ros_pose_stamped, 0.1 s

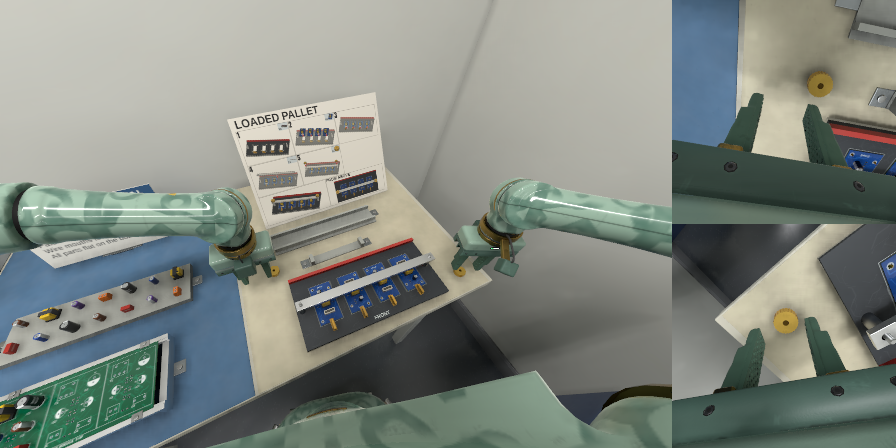R 364 -370 47, 0 0 -100, 21 98 0, 41. L 420 124 52, 1 0 -100, 18 -98 0, 41. Base. Head -10 50. Camera 152 -14 522, 63 -11 -77, -17 -98 0
right_pose: {position: {x: 0.3641, y: -0.3705, z: 0.0469}, orientation: {x: 0.103, y: 0.995, z: -0.001, w: 0.002}}
right_gripper: {position: 0.0413}
left_pose: {position: {x: 0.4203, y: 0.1237, z: 0.0521}, orientation: {x: -0.996, y: -0.088, z: -0.004, w: 0.002}}
left_gripper: {position: 0.0410}
base: {forward: 0.0000, left: 0.0000, turn_left: 0.000}
head: {pan: -0.176, tilt: 0.874}

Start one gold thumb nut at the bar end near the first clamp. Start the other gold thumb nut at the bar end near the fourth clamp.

right_pose: {position: {x: 0.3634, y: -0.3702, z: 0.0465}, orientation: {x: 0.104, y: 0.995, z: -0.001, w: 0.003}}
left_pose: {position: {x: 0.4204, y: 0.1238, z: 0.0525}, orientation: {x: -0.996, y: -0.088, z: -0.005, w: 0.001}}
base: {forward: 0.0001, left: 0.0000, turn_left: 0.000}
